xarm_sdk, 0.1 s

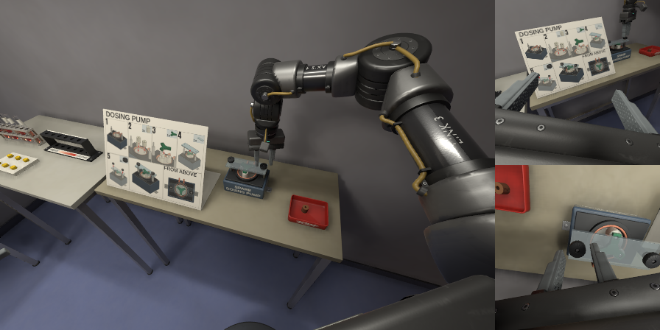R 593 -194 1007, 0 0 -100, 14 99 0, 38. L 447 468 1083, 63 -76 -15, -76 -56 -34, 110. Head -14 44. Camera 130 -20 1467, 70 -17 -70, -24 -97 0
right.set_servo_cartesian([592.9, -193.6, 1006.8, -179.8, 0.0, 172.1])
right.set_gripper_position(291)
left.set_servo_cartesian([446.8, 467.6, 1082.9, -114.5, -68.3, -117.4])
left.set_gripper_position(850)
head.move(-13.9, 44.1)

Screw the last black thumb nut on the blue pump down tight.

right.set_servo_cartesian([585.0, -200.6, 1041.9, -179.8, 0.0, 174.0])
right.set_gripper_position(461)
left.set_servo_cartesian([446.4, 467.7, 1083.0, -114.5, -68.3, -117.4])
